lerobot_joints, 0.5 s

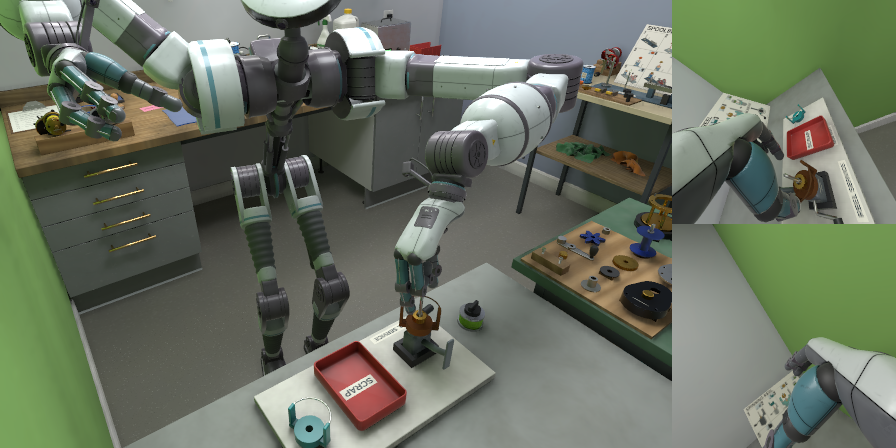R joints 56 140 -25 135 -55 -13 -109, 595 -349 518, 57 73 -38, 82 -54 19, 119, tips 21 -14 152, 30 130 154, 6 130 155. L joints 128 46 -96 113 76 -51 13, 722 46 170, 15 8 -98, -53 85 -2, 41, tips 21 -16 154, 21 -100 155, 9 -54 93. Torso joints 378. Base. Camera 1271 -335 735, -78 31 -54, 37 93 0
{"right_j1.pos": 55.8, "right_j2.pos": 140.2, "right_j3.pos": -24.9, "right_j4.pos": 134.9, "right_j5.pos": -54.6, "right_j6.pos": -12.6, "right_j7.pos": -108.7, "right_grip.pos": 100, "right_thumb_x.pos": 21.3, "right_thumb_y.pos": -13.6, "right_thumb_z.pos": 151.9, "right_index_x.pos": 29.9, "right_index_y.pos": 129.6, "right_index_z.pos": 153.6, "right_middle_x.pos": 5.8, "right_middle_y.pos": 130.3, "right_middle_z.pos": 154.5, "left_j1.pos": 127.6, "left_j2.pos": 45.9, "left_j3.pos": -96.3, "left_j4.pos": 113.4, "left_j5.pos": 75.7, "left_j6.pos": -51.0, "left_j7.pos": 12.8, "left_grip.pos": 34, "left_thumb_x.pos": 21.0, "left_thumb_y.pos": -16.2, "left_thumb_z.pos": 153.5, "left_index_x.pos": 21.1, "left_index_y.pos": -100.2, "left_index_z.pos": 155.1, "left_middle_x.pos": 9.0, "left_middle_y.pos": -54.3, "left_middle_z.pos": 92.6, "t1.pos": 377.9, "forward.pos": 0.0, "left.pos": 0.0, "turn_left.pos": 0.0}

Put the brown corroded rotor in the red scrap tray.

{"right_j1.pos": 55.7, "right_j2.pos": 140.2, "right_j3.pos": -24.9, "right_j4.pos": 134.9, "right_j5.pos": -54.5, "right_j6.pos": -12.6, "right_j7.pos": -108.8, "right_grip.pos": 100, "right_thumb_x.pos": 21.2, "right_thumb_y.pos": -13.5, "right_thumb_z.pos": 151.9, "right_index_x.pos": 30.0, "right_index_y.pos": 129.5, "right_index_z.pos": 153.6, "right_middle_x.pos": 5.7, "right_middle_y.pos": 130.2, "right_middle_z.pos": 154.5, "left_j1.pos": 119.4, "left_j2.pos": 47.2, "left_j3.pos": -87.1, "left_j4.pos": 106.5, "left_j5.pos": 104.5, "left_j6.pos": -52.6, "left_j7.pos": -48.1, "left_grip.pos": 49, "left_thumb_x.pos": 21.0, "left_thumb_y.pos": -4.2, "left_thumb_z.pos": 153.5, "left_index_x.pos": 21.1, "left_index_y.pos": -111.2, "left_index_z.pos": 155.1, "left_middle_x.pos": 8.9, "left_middle_y.pos": -54.4, "left_middle_z.pos": 92.1, "t1.pos": 378.0, "forward.pos": 0.0, "left.pos": -0.1, "turn_left.pos": 0.0}
